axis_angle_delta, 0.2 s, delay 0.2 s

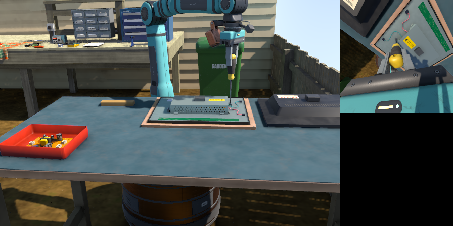R 412 322 1051, 0 0 -100, 83 -55 0, 31. Base. Camera 1706 240 1296, -93 -12 -33, -12 99 -4

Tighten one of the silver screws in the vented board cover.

position: -0.2 0.0 0.6; rotation: 0.00 0.00 1.00 42.5; gripper: 0.0
base: 0.0 0.0 0.0
